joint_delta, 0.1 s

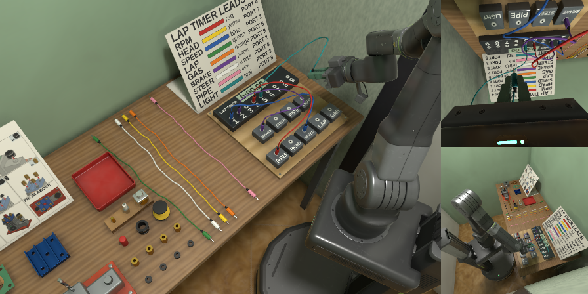R joints 66 21 110 78 39 -109, 342 -325 215, 77 -19 -61, 27 96 4, 11. Torso joints 497. Base. Camera 235 557 1042, 24 -50 -83, -89 -45 1

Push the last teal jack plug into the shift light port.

R511591460522475387489 B500500500
